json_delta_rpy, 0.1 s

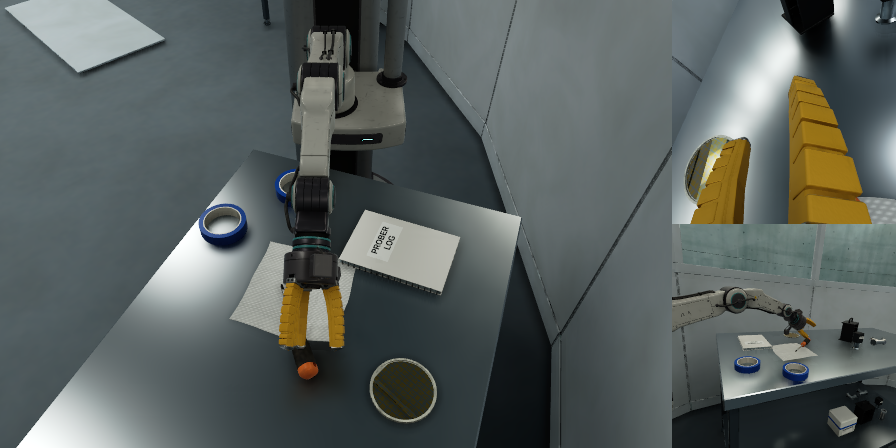R 860 -4 845, 87 -1 -50, -8 -99 -13, 68. Camera 1259 60 1560, -68 -3 -73, -3 100 -1

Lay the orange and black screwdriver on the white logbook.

{"arm": {"position": {"x": 0.4, "y": -1.3, "z": -0.2}, "rotation": {"roll": 5.6, "pitch": 0.0, "yaw": -3.3}, "grip": 0.66}}
